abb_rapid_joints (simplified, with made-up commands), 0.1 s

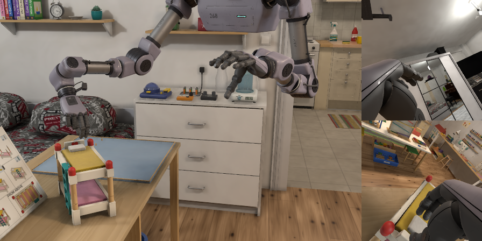R joints 30 18 67 53 -91 -78, 547 -317 231, 0 2 -100, 28 96 1, 31, tips 15 24 124, 23 70 125, 5 70 125, -11 40 65, -27 38 60. L joints -17 7 137 22 -26 -4, 476 232 478, 80 -27 -54, -56 -1 -83, 96, tips 15 12 123, 26 -105 124, 5 -106 125, -16 -106 122, -40 -102 103. Torso joints 659. Base. Camera 1386 816 679, -75 -60 -28, -62 78 0
T_ROB_R: MoveAbsJ [29.6,17.9,66.8,53.0,-90.7,-78.0], v10, fine, tool0;
T_ROB_R: g_MoveTo 30.9;
T_ROB_R: Set_thumb [15.2,24.0,124.4];
T_ROB_R: Set_index [22.5,69.9,125.0];
T_ROB_R: Set_middle [5.0,70.0,125.0];
T_ROB_R: Set_ring [-11.3,39.8,65.5];
T_ROB_R: Set_little [-27.0,37.5,59.6];
T_ROB_L: MoveAbsJ [-17.2,6.5,136.5,22.4,-26.1,-3.9], v10, fine, tool0;
T_ROB_L: g_MoveTo 96.0;
T_ROB_L: Set_thumb [15.0,12.0,123.1];
T_ROB_L: Set_index [25.9,-105.5,124.4];
T_ROB_L: Set_middle [5.0,-106.2,125.3];
T_ROB_L: Set_ring [-16.1,-106.3,121.7];
T_ROB_L: Set_little [-39.7,-102.0,103.2];
Set_torso [658.9];
Set_base [0.0,0.0,0.0];

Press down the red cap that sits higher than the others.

T_ROB_R: MoveAbsJ [30.2,18.0,65.6,51.2,-85.0,-72.0], v150, fine, tool0;
T_ROB_R: g_MoveTo 31.1;
T_ROB_R: Set_thumb [15.1,24.0,124.4];
T_ROB_R: Set_index [23.0,69.9,125.0];
T_ROB_R: Set_middle [5.0,69.8,124.9];
T_ROB_R: Set_ring [-11.5,39.8,65.6];
T_ROB_R: Set_little [-27.2,37.5,59.1];
T_ROB_L: MoveAbsJ [-17.2,6.6,136.5,22.4,-26.1,-3.8], v10, fine, tool0;
Set_base [0.1,0.0,0.0];
